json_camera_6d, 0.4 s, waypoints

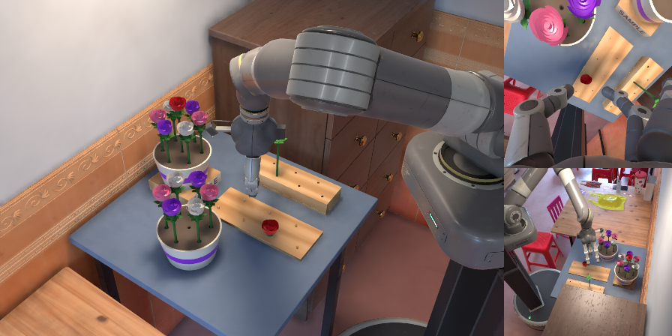R 5 19 1277, 0 72 69, 9 -69 72, 50, tips 0 -38 175, 30 124 157, 0 36 178, -30 124 157. Base. Camera 1827, 0 -76 -65
{"arm": {"position": [0.005, 0.019, 1.277], "rotation": [-0.996, -0.065, 0.067, 0.093, -0.687, 0.720], "gripper": 0.050, "thumb": [0.000, -0.038, 0.175], "index": [0.030, 0.124, 0.157], "middle": [0.000, 0.036, 0.178], "ring": [-0.030, 0.124, 0.157]}, "base": [0.000, 0.000, 0.000]}

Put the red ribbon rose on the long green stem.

{"arm": {"position": [0.044, 0.112, 1.357], "rotation": [-1.000, 0.020, -0.020, -0.028, -0.680, 0.732], "gripper": 0.050, "thumb": [0.000, -0.038, 0.175], "index": [0.030, 0.125, 0.158], "middle": [0.000, 0.036, 0.178], "ring": [-0.030, 0.125, 0.157]}, "base": [0.000, 0.000, 0.000]}
